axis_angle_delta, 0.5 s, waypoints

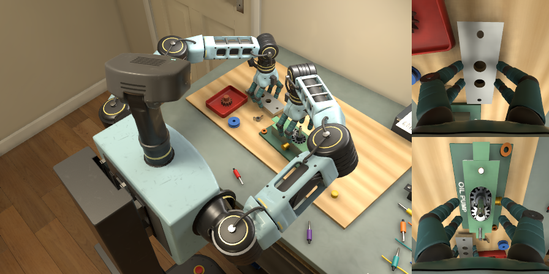R 524 -3 90, 1 0 -100, -100 7 -1, 70, tips 19 -43 132, 19 43 131, -19 43 131, -19 -43 131. L 600 207 40, 0 0 -100, 100 -9 0, 52, tips 19 33 130, 19 -35 131, -19 -35 131, -19 33 131. Base. Camera -168 -531 1033, 37 56 -75, 77 -63 -9

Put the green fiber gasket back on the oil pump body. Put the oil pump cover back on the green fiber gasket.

right position: 0.0 0.0 0.0; gripper: 7.0; thumb: 0.0 0.0 0.0; index: 0.0 0.0 0.0; middle: 0.0 0.1 0.0
left position: -6.0 -0.5 10.9; rotation: 0.97 0.00 0.23 0.4; gripper: 3.8; thumb: 0.0 -1.6 -0.3; index: 0.0 2.6 -0.6; middle: 0.0 2.5 -0.6; ring: 0.0 -2.5 -0.6
base: 0.0 0.0 0.0
